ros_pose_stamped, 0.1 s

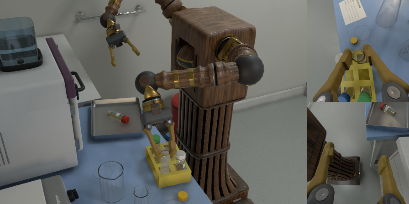R 379 -108 115, -10 82 -57, 93 -13 -35, 100. L 487 536 114, 2 71 -71, 100 -3 0, 25. Camera 833 1235 763, -34 -78 -53, -92 40 1
right_pose: {position: {x: 0.3786, y: -0.1077, z: 0.1153}, orientation: {x: -0.718, y: -0.519, z: -0.226, w: 0.405}}
right_gripper: {position: 0.1000}
left_pose: {position: {x: 0.4874, y: 0.5364, z: 0.1137}, orientation: {x: -0.663, y: -0.643, z: -0.276, w: 0.266}}
left_gripper: {position: 0.0251}

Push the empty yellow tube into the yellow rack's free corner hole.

right_pose: {position: {x: 0.3786, y: -0.1078, z: 0.1153}, orientation: {x: -0.718, y: -0.519, z: -0.226, w: 0.405}}
left_pose: {position: {x: 0.4872, y: 0.5374, z: 0.0986}, orientation: {x: -0.663, y: -0.643, z: -0.276, w: 0.267}}
left_gripper: {position: 0.0006}
